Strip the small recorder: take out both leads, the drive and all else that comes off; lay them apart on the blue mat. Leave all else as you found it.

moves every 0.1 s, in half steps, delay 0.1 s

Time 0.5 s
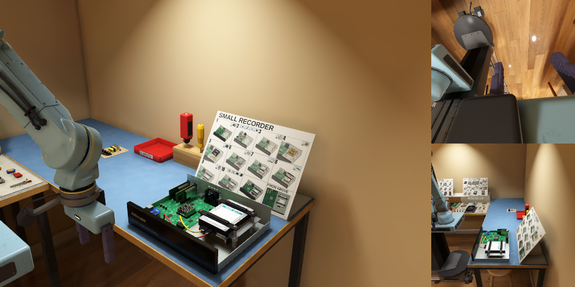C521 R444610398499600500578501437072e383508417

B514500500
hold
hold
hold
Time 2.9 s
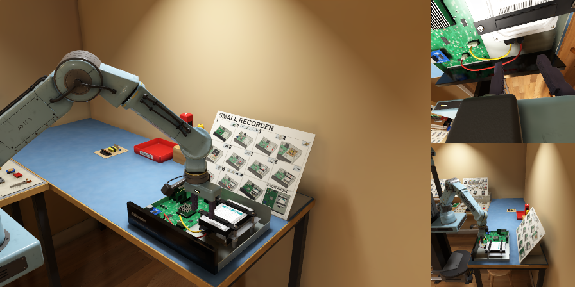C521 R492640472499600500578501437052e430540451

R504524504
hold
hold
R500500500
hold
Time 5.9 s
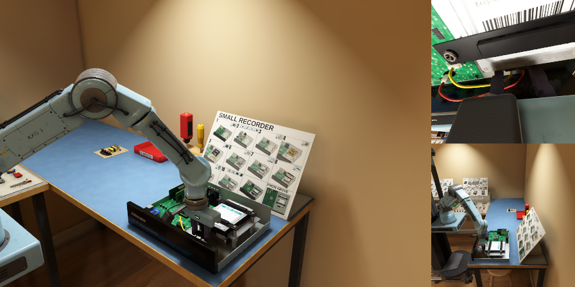C521 R491658468500600500578500437036e436548451

hold
R500500500
hold
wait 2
R500500500500500500515
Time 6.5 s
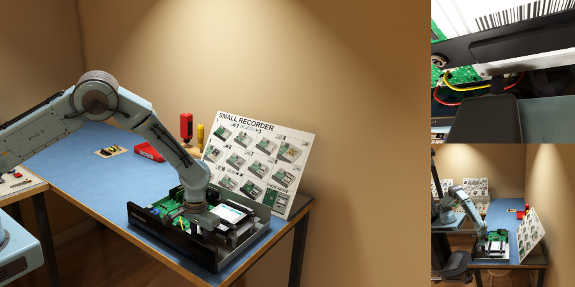C521 R490659467500600500578500437036e436549451

hold
hold
hold
hold
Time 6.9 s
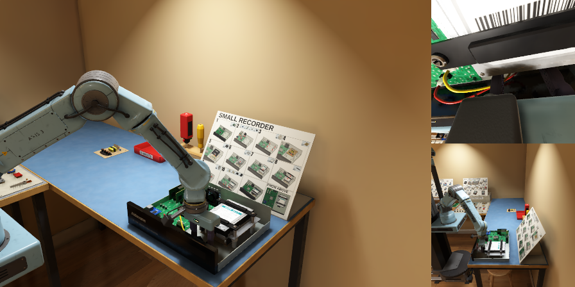C521 R490659467500600500578500437051e436549451

hold
hold
hold
R496486501
R493470504500504500500
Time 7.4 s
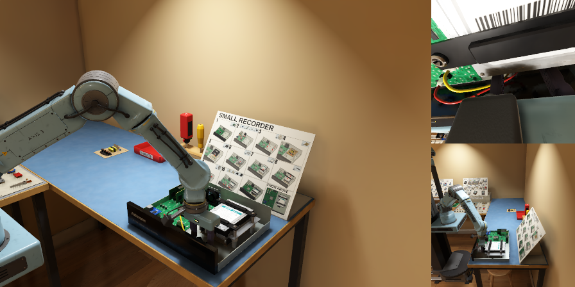C521 R490659467500600500578500437051e436549451

R489452508500512500500
R487446513500522500471
R484454515500530500500
R483468514500534500500
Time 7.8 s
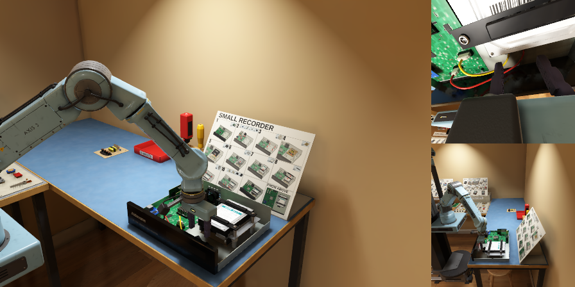C521 R488650469500600500572500430051e431542452

R481478515500536500500
R481482515500538500500
R481488515501536501500
R481490515501536501500
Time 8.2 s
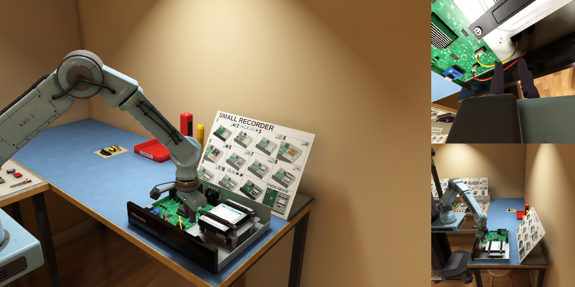C521 R484645472501600500551499414022e427537456

R481492515500536500500
R480494517500538500500
R481494515500538500500
R481492515500536500500
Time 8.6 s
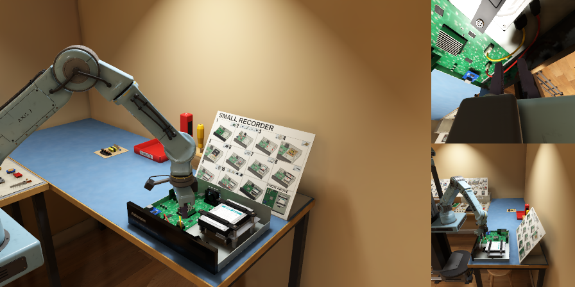C521 R480643476500600500525500403022e423535461

R481492515500536500500
R481494515500536500500
R481494515501536501500
R481492515501536501500
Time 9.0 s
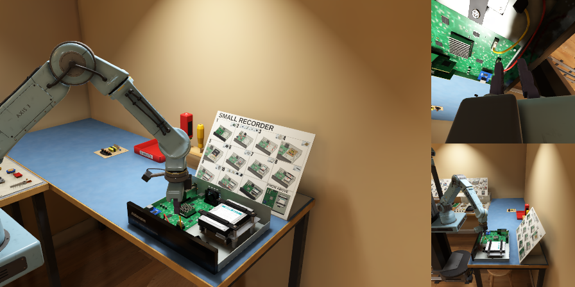C521 R476641479501600500497500400022e419533466

R481492515500536500500
R481494515500536500500e484492515
R480496514500536500500
R481498512500536500500
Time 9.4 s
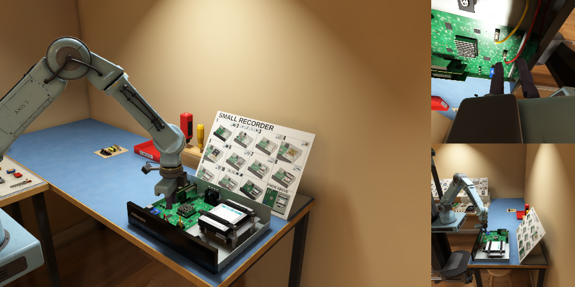C521 R472640482501600500470500405022e415531470

R480502517500536500500
R483506517500536500500
R487514513500530500500
R489520508501520501500
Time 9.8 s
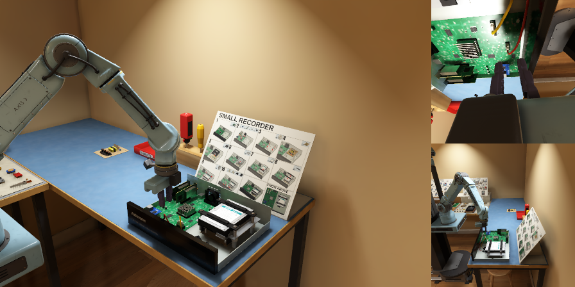C521 R468640486501600500443500418022e411531476

R494516503501510501500
R499506501500504500500
hold
hold
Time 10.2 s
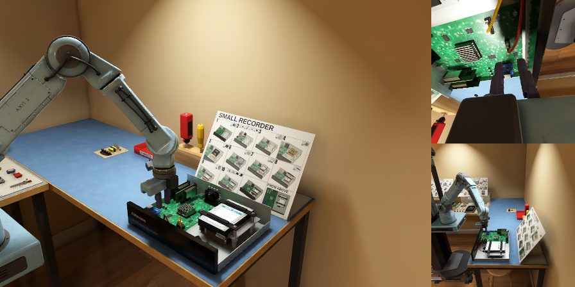C521 R467643487500600500437500422022e412532477

hold
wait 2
R499526499
R499552499
R499562499
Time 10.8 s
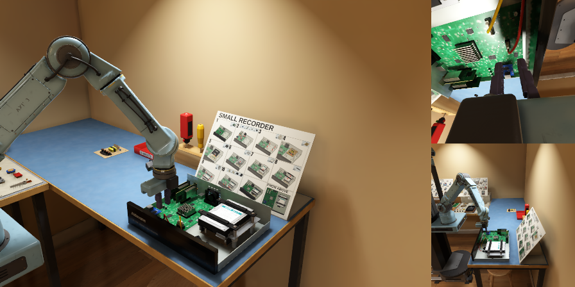C521 R466645486501600500437500422022e413533477

R497556497
R496546496
R496534493
R497518494
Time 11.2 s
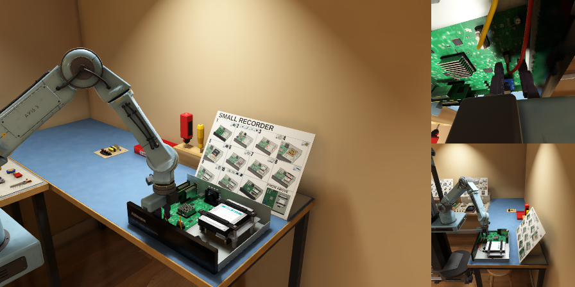C521 R466657486500600500437500422022e419539479

R497506497
hold
hold
R499500499500500500477
hold
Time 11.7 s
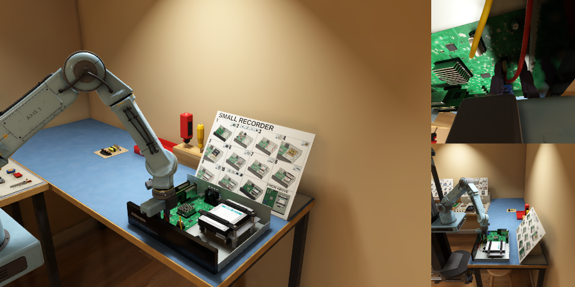C521 R466659485500600500437500422022e420541478

hold
hold
hold
hold
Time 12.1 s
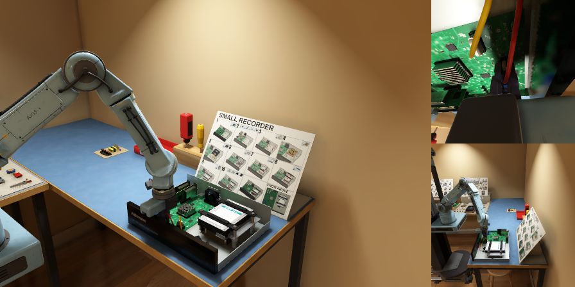C521 R466659485501600500437500422005e420540478

hold
hold
R500490500
R500478500
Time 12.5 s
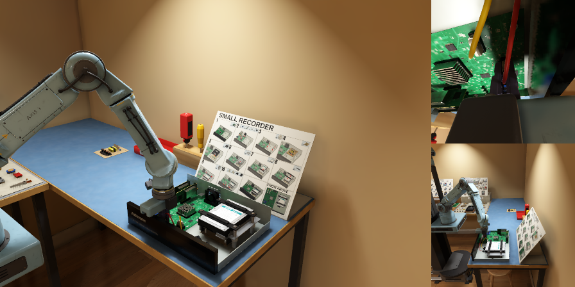C521 R465659485500600500437500422005e420540478

R500454500
R500434500
R500412500
R500396500
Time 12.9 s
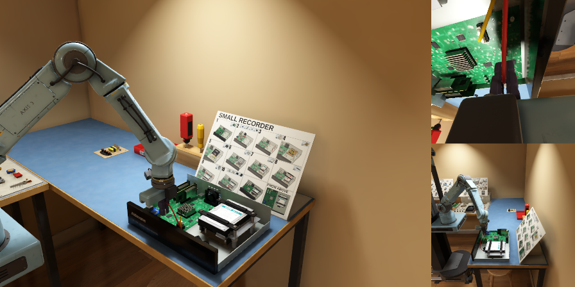C521 R465648485500600500437500422005e415535477

R500388500
R497390500
R496396504
R486408511
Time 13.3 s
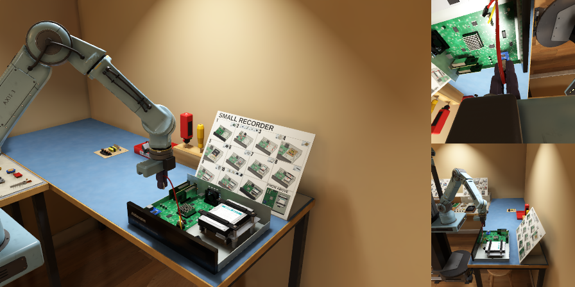C521 R465621485501600500437500422005e401521472

R459438535
R433464557
R418488571
R414502572
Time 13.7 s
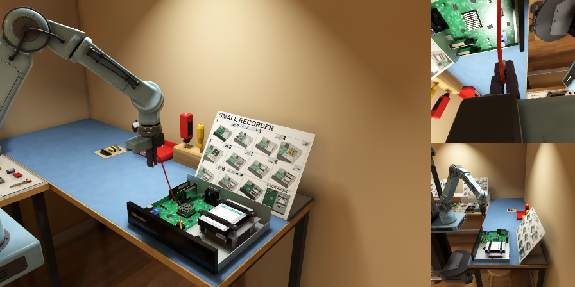C521 R455612494501600500437500422005e392516472

R414510572
R416510571
R416510571501500501500
R414512572
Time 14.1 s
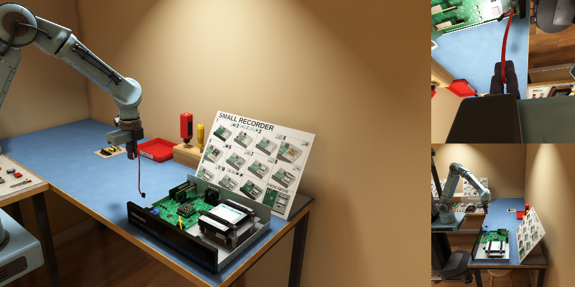C521 R436614509501600500437500422005e381513476

R414512572
R416512571
R414512570
R416512571
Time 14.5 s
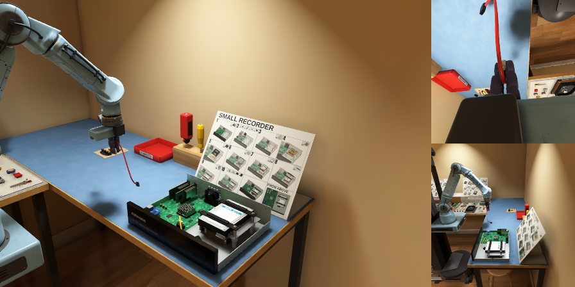C521 R415617527500600500437500422005e370514483

R414512572
R414510572
R414510572
R414512572
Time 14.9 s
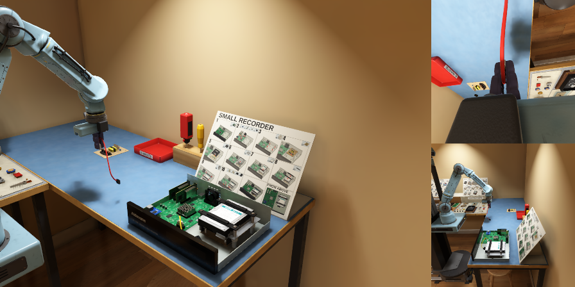C521 R399619540500600500437500422005e364515488

R416512571e468518534
R413512571e467522535
R414512570
R411512572
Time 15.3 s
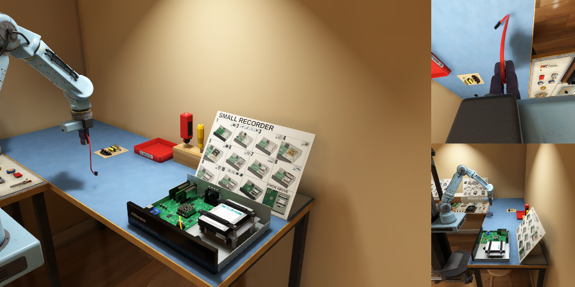C521 R378622558501600500437500422005e354521498

R416514571
R417516570
R417522570
R419530568
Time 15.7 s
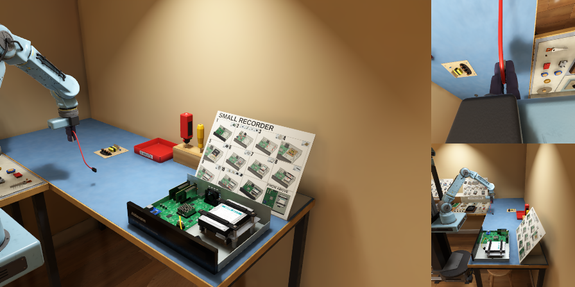C521 R360626573501600500437500422005e344529507

R420542567
R424552563
R433568554
R446582545501500501500
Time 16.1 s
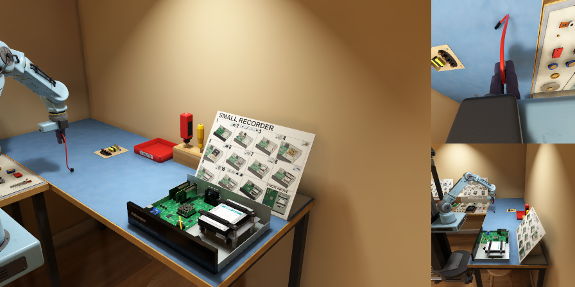C521 R344637587501600499437500422005e336543518

R453592540
R457592536
R463582531
R471564522
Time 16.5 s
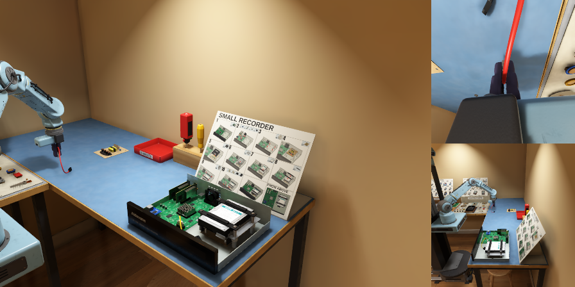C521 R334656594500600500437500422005e331560526

R486546514
R494534506
R500518503
hold
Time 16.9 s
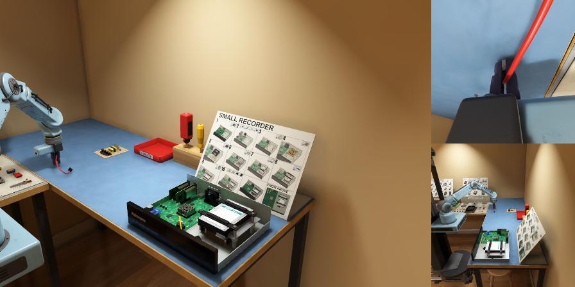C521 R332663596500600500437500422005e330566529

R501500499
hold
hold
R500500500500500500516
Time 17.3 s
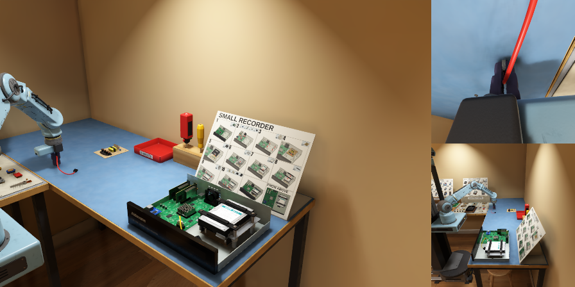C521 R332663596500600500437500422005e330566529

hold
hold
hold
hold
